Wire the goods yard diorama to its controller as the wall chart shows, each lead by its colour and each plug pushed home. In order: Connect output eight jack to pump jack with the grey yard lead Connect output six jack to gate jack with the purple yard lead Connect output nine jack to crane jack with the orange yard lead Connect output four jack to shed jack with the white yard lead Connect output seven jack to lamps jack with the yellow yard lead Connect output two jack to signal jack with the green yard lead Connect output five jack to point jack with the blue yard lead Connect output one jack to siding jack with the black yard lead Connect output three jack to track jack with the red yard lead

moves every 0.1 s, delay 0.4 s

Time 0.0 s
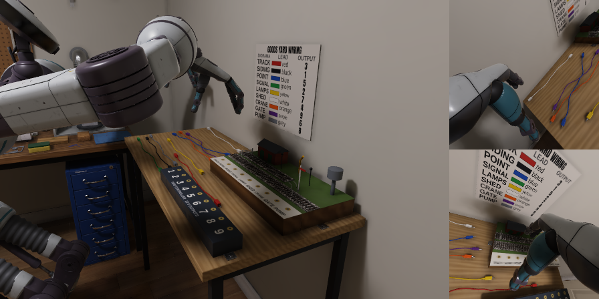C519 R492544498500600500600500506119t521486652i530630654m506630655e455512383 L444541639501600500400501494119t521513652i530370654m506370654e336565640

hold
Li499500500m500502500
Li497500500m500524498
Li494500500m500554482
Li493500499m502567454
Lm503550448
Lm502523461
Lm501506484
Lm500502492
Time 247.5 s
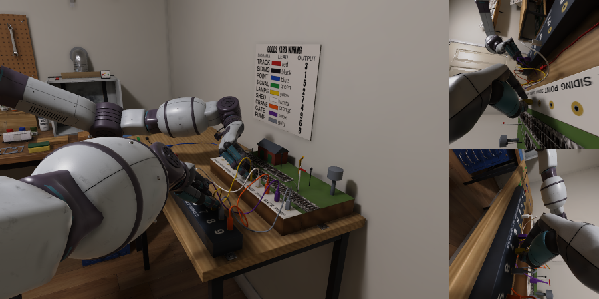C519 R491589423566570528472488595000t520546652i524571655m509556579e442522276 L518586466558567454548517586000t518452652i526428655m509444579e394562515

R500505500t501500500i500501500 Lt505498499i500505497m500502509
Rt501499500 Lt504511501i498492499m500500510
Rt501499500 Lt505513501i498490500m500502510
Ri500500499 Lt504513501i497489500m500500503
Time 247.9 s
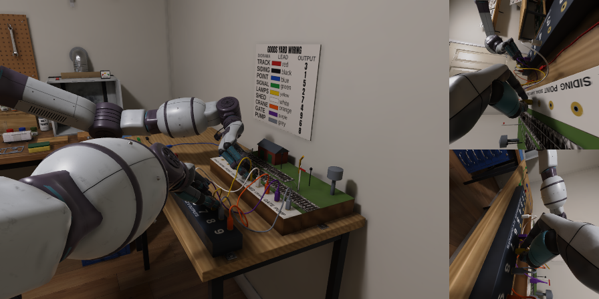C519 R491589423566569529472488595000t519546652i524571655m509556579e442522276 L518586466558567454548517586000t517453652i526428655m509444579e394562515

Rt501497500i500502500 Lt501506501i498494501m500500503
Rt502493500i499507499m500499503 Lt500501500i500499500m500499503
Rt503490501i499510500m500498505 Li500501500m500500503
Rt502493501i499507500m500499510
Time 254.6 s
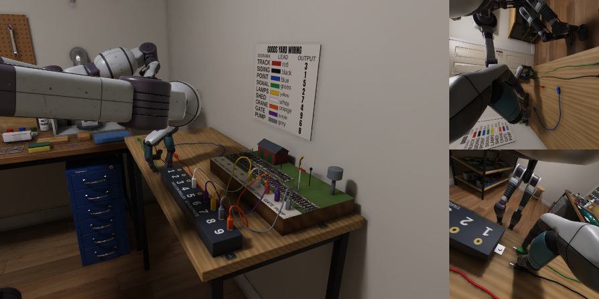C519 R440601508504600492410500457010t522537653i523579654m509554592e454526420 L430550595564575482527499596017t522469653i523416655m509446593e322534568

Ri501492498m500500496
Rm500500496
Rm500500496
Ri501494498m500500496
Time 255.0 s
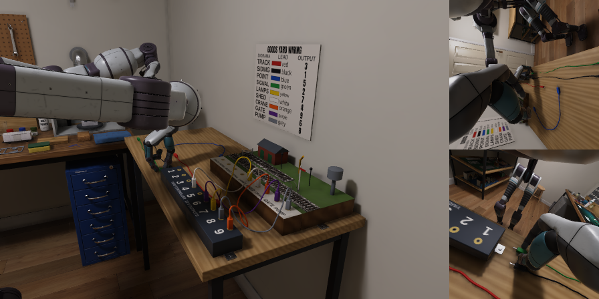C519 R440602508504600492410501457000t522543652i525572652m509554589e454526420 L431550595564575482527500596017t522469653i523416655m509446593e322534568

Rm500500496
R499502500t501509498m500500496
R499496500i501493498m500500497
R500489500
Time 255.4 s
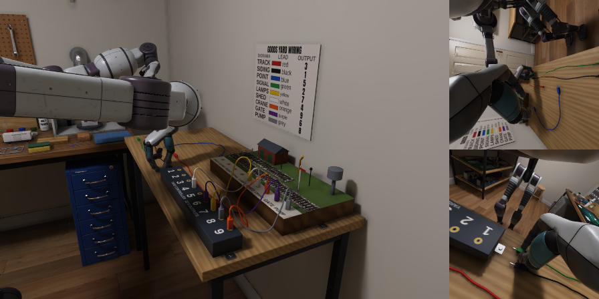C519 R440602508504600492410501457000t522544651i524572653m509554584e454526420 L431550595564575482527500596017t522469653i523416655m509446593e322534568

R501480500m500501498e503486500
R503475500500499499500
R508471501502495496500
R514469502505491493500
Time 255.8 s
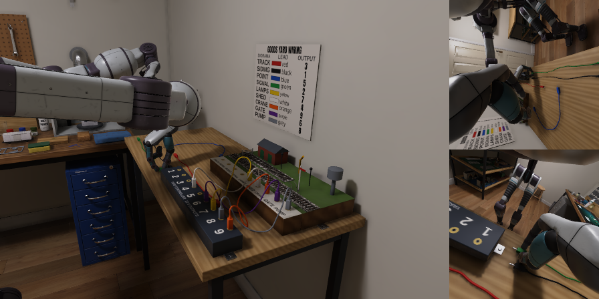C519 R440600508504600492410500457000t522545652i524572653m509554580e454525420 L431550595564575482527500596017t522469653i523416655m509446593e322534568

R520468502507488490500e508469493
R523469502507486489500e507467493
R524470502507486489500e506470493
R526471503507487489500e505472492
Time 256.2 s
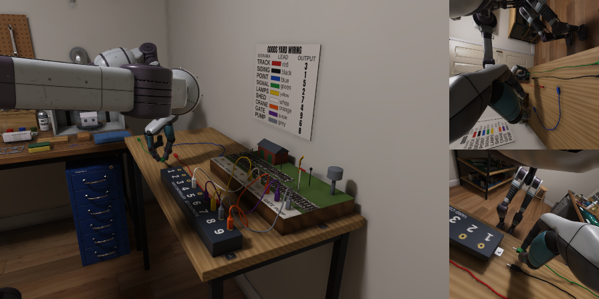C519 R444588508510599496413507451000t522545652i524572653m509555579e456517419 L431550595564575482527500596017t522469653i523416655m509446593e321533568

R527471503507487488500i502491498m500501500
R526472502507486488500
R526473502507486488500
R527472502508487488500t501510498i501490497
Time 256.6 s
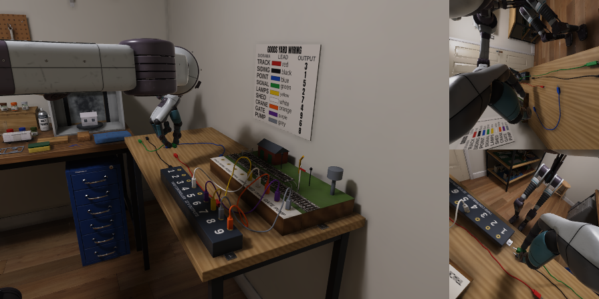C519 R455575510525596511427526437000t522545652i524572653m509555579e459504416 L431550595564575482527500596017t522469653i523416655m509446593e322534568

R527473502508487489500e506475483
R527473502507486489500
R527472502507486488500t501511497i501489497 L500499500
R527473502508487488500 L500498500
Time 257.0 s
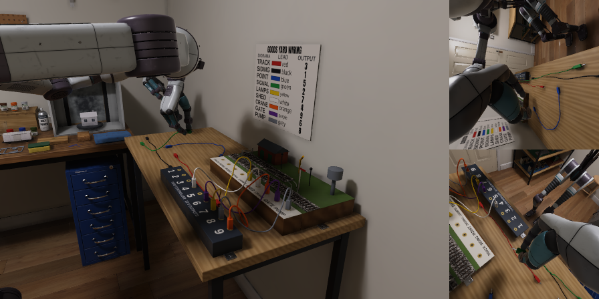C519 R467563512537589528447545428000t522544652i525572654m509556579e462494410 L431550595564575482527500596017t522469653i523416655m509446593e321533568

R528473502508486489500 L500493500
R528473502508486489500t502512496i502488496 L500489500
R526471504508487488500e505483478 L500487500500501500500
R522471507508487488500e503483480 L500488499
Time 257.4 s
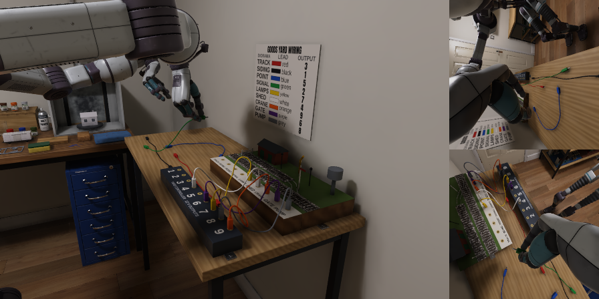C519 R479550514544578545471560425000t521545653i524571654m509556579e464485402 L431550595564575482527500596017t522469653i523416655m509446593e322533568

R512470512508486488500 L498490496
R501471517508486489500 L495493493
R488476521508487489500 L493496492
R479481523508487488500 L492498491500501500500
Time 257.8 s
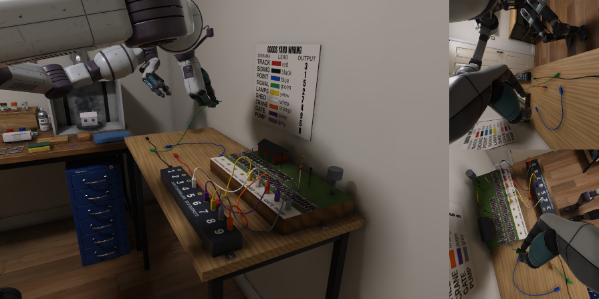C519 R490538517544564563497571429000t521545652i524571654m509556579e466479393 L431545595564575482528500596017t522469653i523416655m509446593e323532568

R472487523508486488500 L492500490
R470489522508486489500e498493501 L493502490499501500500
R469489523507488491500e496492506 L492502490
R467487525505491492500e494494513 L492503489
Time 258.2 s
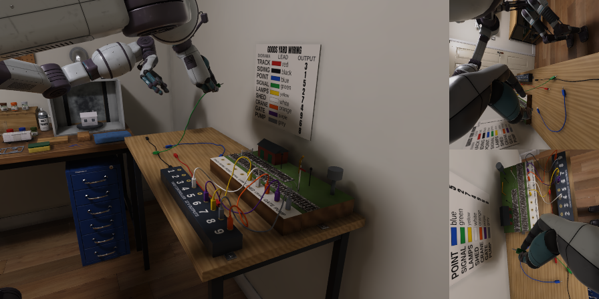C519 R486527526540549577523576440000t521545652i524571654m509556579e466475391 L428542592564575482528499596017t522469653i523416655m509446593e319532568

R462487528503495495500e490494524 L491503488
R459485531e485491533 L490504488499501499500
R458483532e482489535 L489504488
R458483531e479489537 L490506487
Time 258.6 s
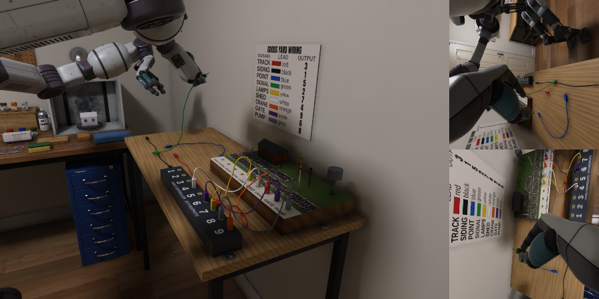C519 R473521536531536588543577453000t521545652i524571654m509556579e465472394 L425543587564575481529500596017t522469653i523416655m509446593e313533568

R460477530e478486533 L490504487500501500500
R464472527e477485531 L490504487
R472461522t503512497e478480523 L490503487
R480454515e481479515 L490505486499501500500
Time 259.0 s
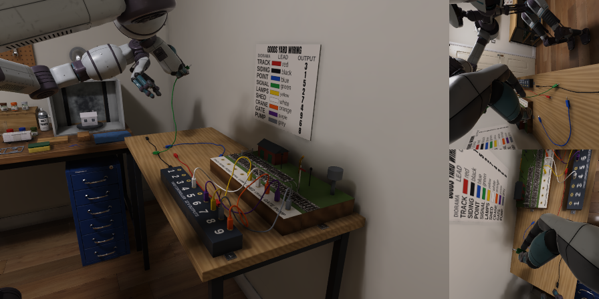C519 R455514549530535589545577454000t521545652i524571654m509556579e457468409 L421545582564574480530500596017t522469653i523416655m509446593e305533568

R489448508e485477506 L490505487
R495447503e488477500 L491505487
R500449501501499500500e489477499 L491504488500501500500
R501453500 L492503488
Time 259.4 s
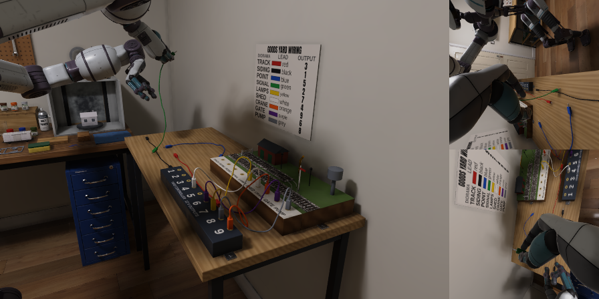C519 R443498559531535589545577454000t521545653i524571654m509556579e448460419 L417547576564574480531500595017t522469653i523416655m509446593e298532568

R500461500 L493503490
R500470500 L494503494499501500500
R500484501 L497502497
hold
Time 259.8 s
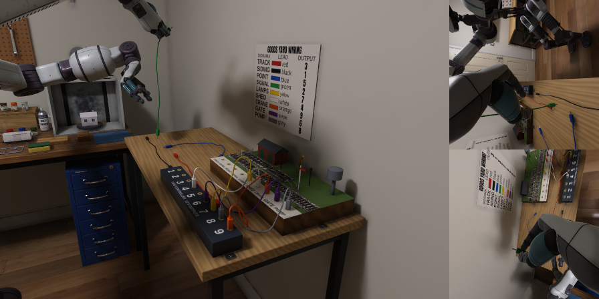C519 R441477559530535589545577455000t521545653i524571654m509556579e443451419 L413549570564574479532500595017t522469653i523416655m509446593e291530567

hold
hold
hold
hold
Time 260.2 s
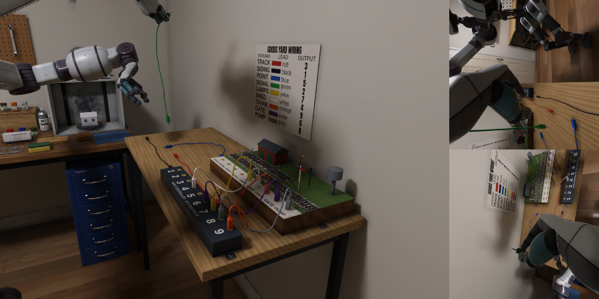C519 R441468560530535589545577455000t521545653i524571654m509556579e441448419 L411549568564574478532500595017t522469653i523416655m509446593e289530567

hold
R500500500
hold
hold
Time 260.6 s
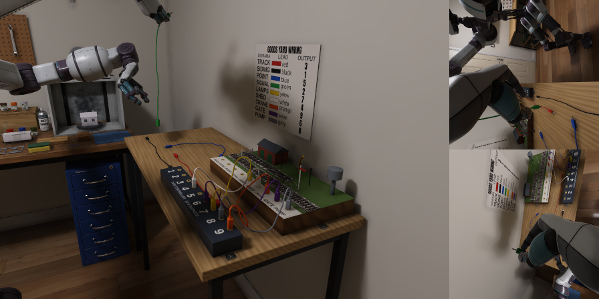C519 R441469560530534589545577455000t521545653i524571654m509556579e441448419 L412549568564574478532500595017t522469653i523416655m509446593e289530567

hold
hold
hold
hold
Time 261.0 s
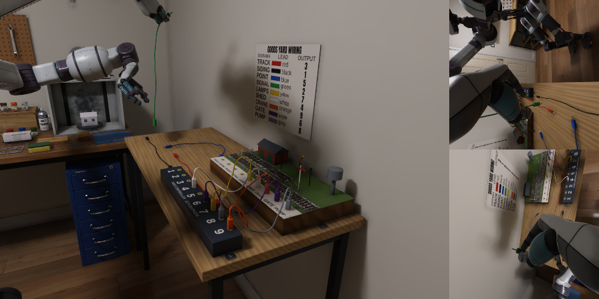C519 R441469560530534589545577455000t521545653i524571654m509556579e441448419 L412549568564574478532500595017t522469653i523416655m509446593e289530567

hold
hold
hold
hold
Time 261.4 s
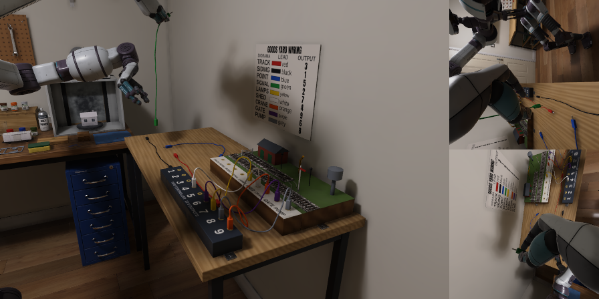C519 R441469560530534589545577455000t521545653i524571654m509556579e441448419 L412549568564574478532500595017t522469653i523416655m509446593e289530567

hold
hold
hold
hold
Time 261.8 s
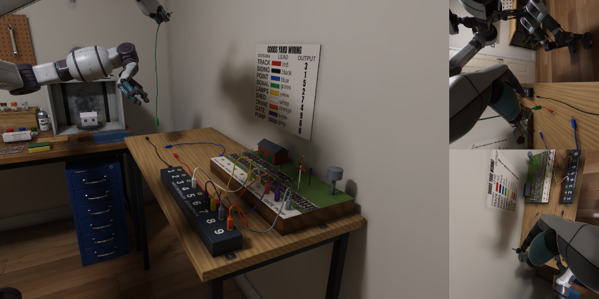C519 R441469560530534589545577455000t521545653i524571654m509556579e441448419 L412549568564574478532500595017t522469653i523416655m509446593e289530567

hold
hold
Rt504512497
hold
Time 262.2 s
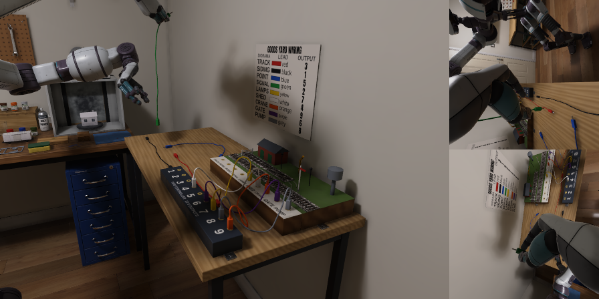C519 R441469560530534589545577455000t521545653i524571654m509556579e441448419 L412549568564574478532500595017t522469653i523416655m509446593e289530567

hold
hold
hold
hold
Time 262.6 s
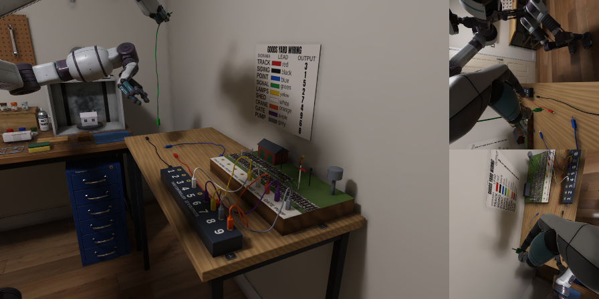C519 R441469560530534589545577455000t522544653i524571654m509556579e441448419 L412549568564574478532500595017t522469653i523416655m509446593e289530567

hold
hold
hold
hold
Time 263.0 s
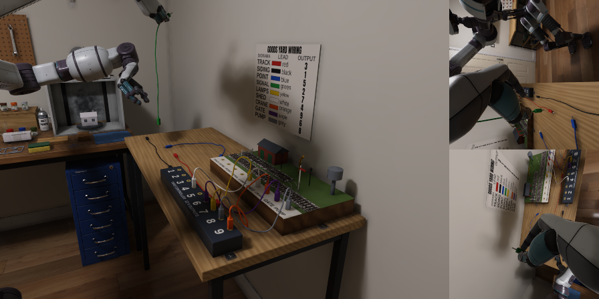C519 R441469560530534589545577455000t523544653i524571654m509556579e441448419 L412549568564574478532500595017t522469653i523416655m509446593e289530567

hold
hold
hold
hold
Rt502512496
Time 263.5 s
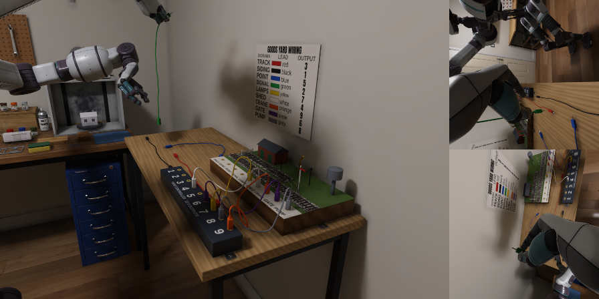C519 R441469560530534589545577455000t523544653i524571654m509556579e441448419 L412549568564574478532500595017t522469653i523416655m509446593e289530567

hold
hold
hold
hold
hold
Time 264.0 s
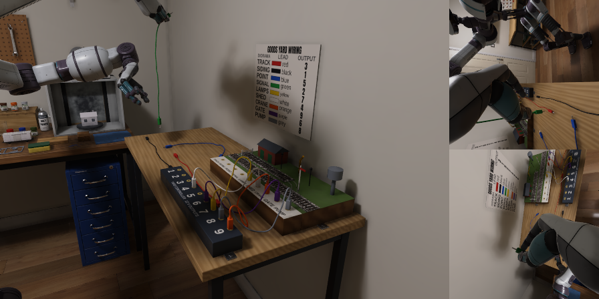C519 R441469560530534589545577455000t523544653i524571654m509556579e441448419 L412549568564574478532500595017t522469653i523416655m509446593e289530567

L507510499500502499500
L514521498500505498500
L519529497500507498500e524520498
L521530497500507497500e525519498
L521525496500506497500e524518497
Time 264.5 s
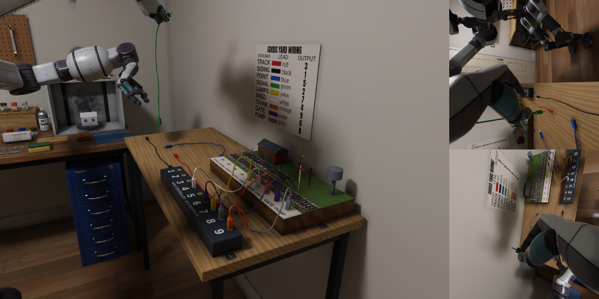C519 R441468559530534589545577455000t522544653i524571654m509556579e441448419 L412551568564574477533500594017t522469653i523416655m509446593e290531567

L518520495500505498500e523516497
L516511494e518510497
L515507492501501500500e515507498
L513503493
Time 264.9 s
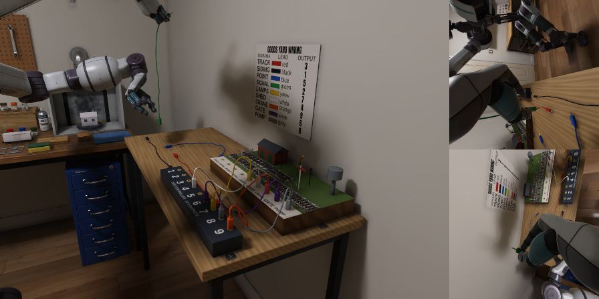C519 R442469560530534589545577455000t522544653i524571654m509556579e441448419 L421563567564571470543499590017t522469653i523416655m509446593e301540566

L511503494
hold
L502500499
hold
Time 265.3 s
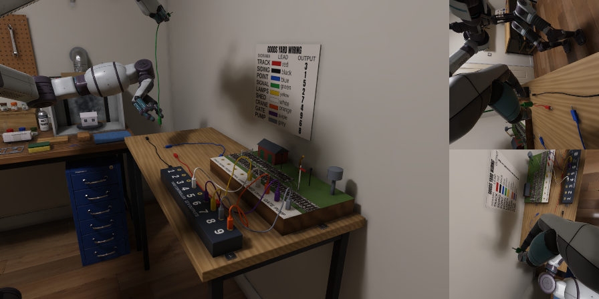C519 R441469559530534589545577455000t522544653i524571654m509556579e441448419 L427567564563571469546499589017t522469653i523416655m509446593e308543565

hold
hold
hold
Rt501511496
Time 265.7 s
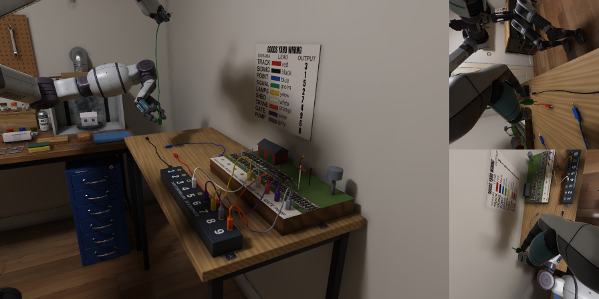C519 R441469560530534589545577455000t522544653i524571654m509556579e441448419 L429567563564571469545498589017t522469653i523416655m509446593e309544565

hold
hold
hold
hold
hold
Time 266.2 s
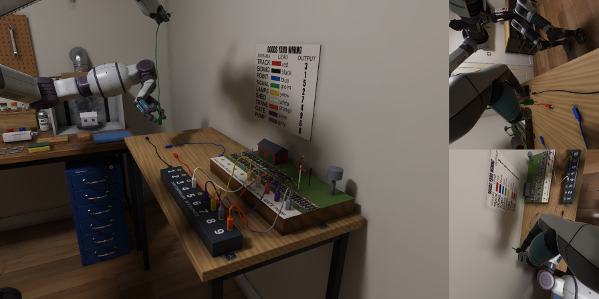C519 R441469560530534589545577455000t522544653i524571654m509556579e441448419 L429567563564571469545498589017t522469653i523416655m509446593e309544565

hold
L502501501t500497500i500502500
L504502501t500495500i500504500
Li500504500
Lt499496500i500505500
Lt500497500i501505500
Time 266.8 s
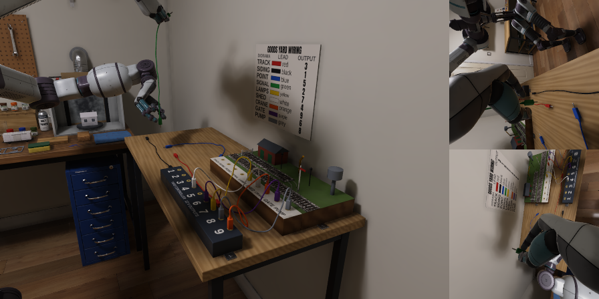C519 R441469560530534589545577455000t522544653i524571654m509556579e441448419 L429567563564571469545498589017t522469653i523416655m509446593e309544565

Lt500497500i501505500
Lt500496500i501505500
Li500504500
Lt500496500i500504500
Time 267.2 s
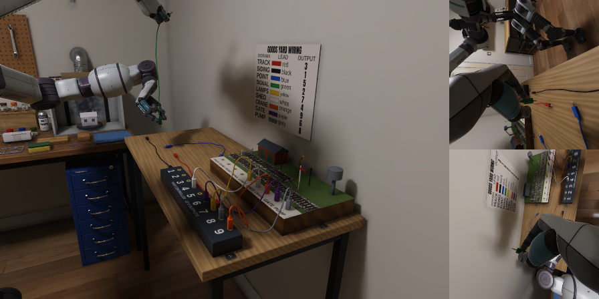C519 R441469560530534589545577455000t522544653i524571654m509556579e441448419 L430567564564571469545498589010t521464653i523421655m509446593e310544565

Lt500496500i500505500
Lt500496500i501505500
Lt500497499i501504499
Lt501489497i502511496m500500497
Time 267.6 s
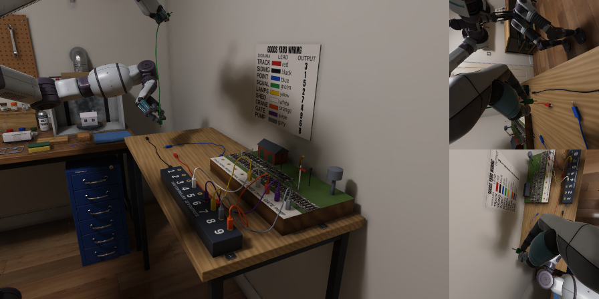C519 R441469560530534589545577455000t522544653i524571654m509556579e441448419 L430567564564571469545498589003t522460653i524427655m509446593e310544565

Lt502481493i503518492m500501496
Lt502479492i503520491
Lt503478492i504521492m500500496
Lm500500496
